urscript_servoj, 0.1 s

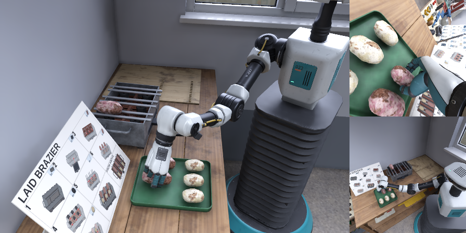R joints 62 0 55 2 -84 -39, 693 -249 840, -6 -34 -94, 82 52 -24, 47, tips 15 16 124, 24 79 126, 6 78 125, -10 40 63, -21 39 57. Torso joints 256. Base. Camera 1204 199 1561, -66 -49 -57, -62 79 3
servoj([1.0828, 0.0060, 0.9538, 0.0420, -1.4616, -0.6781])
rq_move(131)
set_thumb([0.015, 0.016, 0.124])
set_index([0.024, 0.079, 0.126])
set_middle([0.006, 0.078, 0.125])
set_ring([-0.010, 0.040, 0.063])
set_little([-0.021, 0.039, 0.057])
set_torso([0.256])
set_base([0.000, 0.000, 0.0000])

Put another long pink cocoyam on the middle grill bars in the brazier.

servoj([1.1049, 0.0083, 0.9814, 0.0434, -1.5099, -0.6773])
rq_move(173)
set_thumb([0.015, 0.028, 0.122])
set_index([0.024, 0.071, 0.125])
set_middle([0.006, 0.071, 0.124])
set_ring([-0.010, 0.040, 0.060])
set_little([-0.020, 0.040, 0.054])
set_base([0.000, 0.000, 0.0004])
